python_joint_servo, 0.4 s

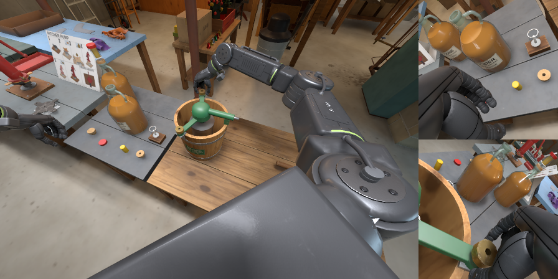R joints 75 48 -73 73 98 -58 -32, 628 -243 270, 1 2 -100, 64 77 2, 22, tips 12 15 105, 14 62 106, 5 37 58, -9 35 52, -18 34 47. L joints 109 58 -114 90 99 -59 5, 561 299 313, -22 8 -97, -88 42 23, 23, tips 13 -21 105, 18 -56 106, 4 -57 106, -11 -57 103, -23 -59 92. Torso joints 753. Base. Camera 118 -31 691, 50 -25 -83, -44 -90 0
right.servo_j([1.304, 0.833, -1.280, 1.270, 1.709, -1.017, -0.565])
right.gripper.move(0.022)
right.move_thumb(0.012, 0.015, 0.105)
right.move_index(0.014, 0.062, 0.106)
right.move_middle(0.005, 0.037, 0.058)
right.move_ring(-0.009, 0.035, 0.052)
right.move_little(-0.018, 0.034, 0.047)
left.servo_j([1.898, 1.008, -1.985, 1.572, 1.734, -1.022, 0.085])
left.gripper.move(0.023)
left.move_thumb(0.013, -0.021, 0.105)
left.move_index(0.018, -0.056, 0.106)
left.move_middle(0.004, -0.057, 0.106)
left.move_ring(-0.011, -0.057, 0.103)
left.move_little(-0.023, -0.059, 0.092)
torso.move(0.753)
base.move(0.000, 0.000, 0.000)

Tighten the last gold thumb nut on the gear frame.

right.gripper.move(0.006)
right.move_thumb(0.000, 0.027, 0.104)
right.move_index(0.026, 0.050, 0.104)
right.move_middle(0.005, 0.037, 0.057)
left.move_thumb(0.013, -0.022, 0.105)
left.move_middle(0.003, -0.057, 0.106)
left.move_ring(-0.011, -0.058, 0.103)
left.move_little(-0.024, -0.058, 0.092)
